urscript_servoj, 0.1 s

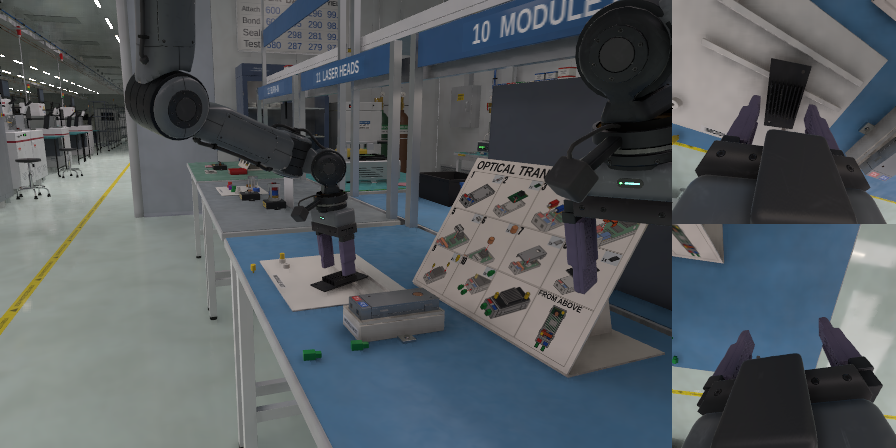R joints -28 34 -6 130 -63 -70 88, 258 -260 195, 26 -3 -97, 3 -100 4, 94. L joints -5 12 13 80 -42 -65 27, 384 362 43, 11 -4 -99, -2 -100 3, 64. Torso joints 659. Base. Camera -209 -427 341, 58 78 -21, 80 -60 0
servoj([-0.4911, 0.6018, -0.1071, 2.2668, -1.1044, -1.2166, 1.5420]) # right
rq_move(0) # right
servoj([-0.0954, 0.2138, 0.2349, 1.3892, -0.7406, -1.1393, 0.4778]) # left
rq_move(80) # left
set_torso([0.659])
set_base([0.000, 0.000, 0.0000])

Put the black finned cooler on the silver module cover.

servoj([-0.0784, 0.2238, 0.2156, 1.3387, -0.7154, -1.1096, 0.4624]) # left
set_base([0.000, 0.000, 0.0005])
